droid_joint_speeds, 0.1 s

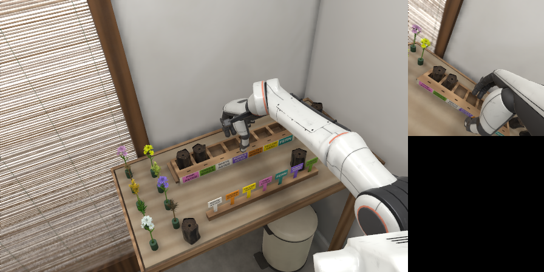R joints -2 1 100 -10 48 -16, 648 50 153, 1 1 -100, 100 8 1, 65, tips 21 24 177, 34 109 178, 9 110 178, -14 57 94, -30 55 84. Torso joints 341. Base. Camera -79 356 918, 70 -19 -68, -33 -94 -8

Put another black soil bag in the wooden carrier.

[0.38, -0.24, 0.35, 0.37, -0.08, -0.55, 0.52, 0.000, 0.000, 0.000, 0.000, 0.000, 0.000, 0.000, 0.000, 0.000, 0.000, 0.000, 0.000, 0.000, 0.000, 0.000, -0.001, 0.000, 0.000, 0.00]
